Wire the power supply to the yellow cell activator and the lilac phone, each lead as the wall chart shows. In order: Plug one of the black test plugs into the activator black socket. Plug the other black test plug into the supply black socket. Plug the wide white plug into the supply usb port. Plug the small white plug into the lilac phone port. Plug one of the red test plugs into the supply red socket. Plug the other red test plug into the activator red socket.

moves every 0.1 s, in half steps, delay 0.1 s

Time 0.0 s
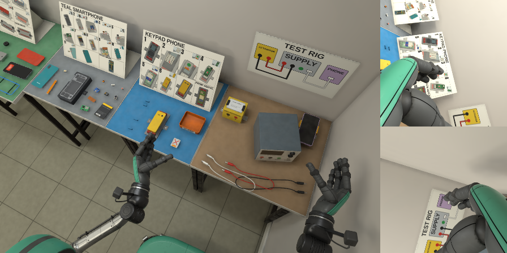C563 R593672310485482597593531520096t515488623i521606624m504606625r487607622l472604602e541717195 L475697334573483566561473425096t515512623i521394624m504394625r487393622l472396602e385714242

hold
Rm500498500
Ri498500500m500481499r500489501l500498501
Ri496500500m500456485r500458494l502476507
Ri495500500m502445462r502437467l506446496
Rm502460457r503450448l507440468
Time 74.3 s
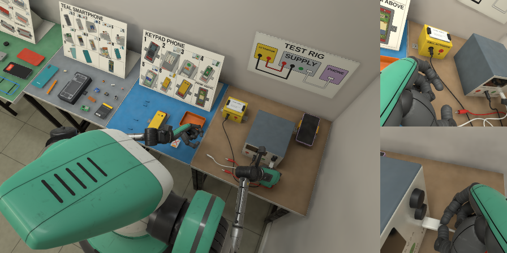C563 R585783342520583552588507454000t517537606i519553607m507545563r490543556l478541551e530745247 L508758365580547462464485408013t517473607i518433608m506457574r490460566l479461559e377727354

R505500513
R504500506
R500502500500500500500
R498502495e504496493
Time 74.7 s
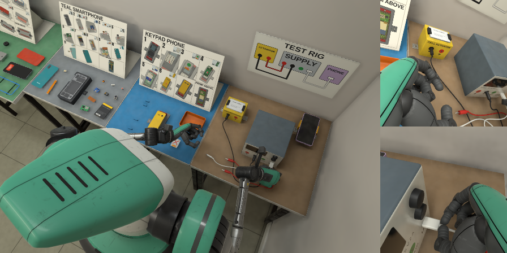C563 R585783342520583552589507454000t517537606i519553608m507545563r490543556l478541551e530745246 L509758366580547462465485408013t517473607i518433608m506457574r490460566l479461559e377727354

hold
R499500497
hold
hold
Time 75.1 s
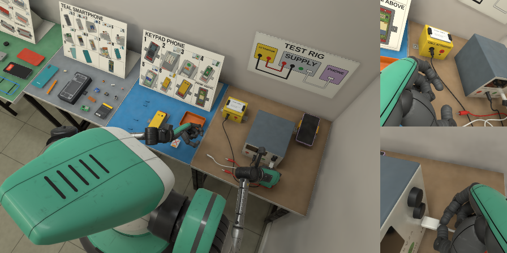C563 R585783342520583552589507454000t518537607i519552608m507545563r490543556l478541551e530745245 L509759366580547462465485408013t517473607i518433608m506457574r490460566l479461559e377727354

Rt500505497i501495497 L501516494505504507500t500497500i500503500
Rt500502499i500498499 L503534490512508517500t500498499i500502499
Rt500499500i500501500 L503542488515510523500t500496498i500504498m500500498r500500498l500500499
R498496495t500498500i500502500 L506538487519512525500t500499500i500501500m500500501r500500501l500501500
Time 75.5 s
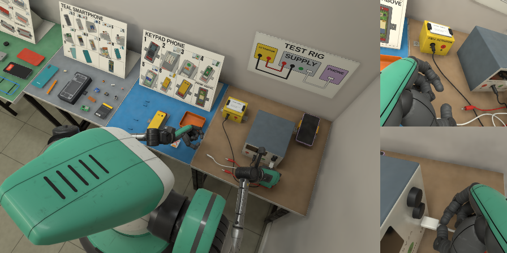C563 R585783342520583552588507454000t518537607i519552608m507545563r490543556l478541551e530745245 L509764365574555461462487408010t517471606i518435607m506457574r490460566l479461559e379727355

R486478482501496503500t500497500i500503500 L507534490521512526500t500499500i500502500m499500500r500499500l500501500
R476458472504490506500t500495500i499507500m500499503r500499502l500499501 L509530495521512526500i500501501m500500501r500500501l500500501e534492526
R470450483505480512500t499491501i498511500m500499506r500499504l501497503 L506524496523512527500i500501500
R467452504506474519500t499492500i498510500m499500507l501498505 L506520496522510528500t501497499i501504499m500500499r500500498l500499499
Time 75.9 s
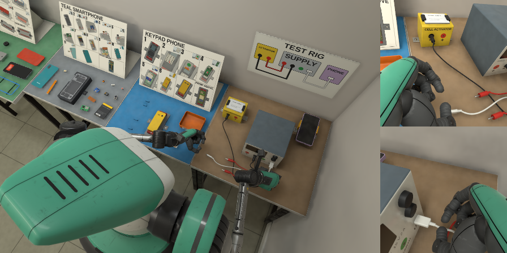C563 R581777338515583554590511459003t518533607i518558608m507544564r490542557l478541552e530743240 L510772363559573465456493411007t517470606i518437608m506457574r490460566l479461560e385726359

R461444516505470522500t499496500m499500506r500499506e527484486 L504520500522508528500t500500501i500501500m500500501r499500500l501500500
R459438520503470521500t500499499m500500505e531486495 L504518502520508528500t500500501i500499501r500500501
R473458514500480513500i500501499m500500504r500499505l500500502 L501516503520508528500r500500501l500500501
R490484506r500500502 L501516503522506528500i500499500
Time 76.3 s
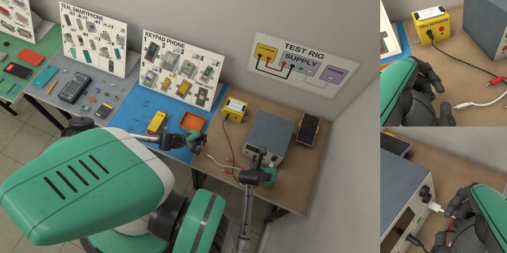C563 R572766341492581557594525478013t517527607i517566608m506543572r490541564l479539556e534740236 L510776364540588475451497413006t518469607i518437608m506457574r490460566l479461560e392725363

Rr500500502l500500502 L504520502522506528500
L508528497519506525500
Rl501500502 L513530495511502514500
L513528491e524506496
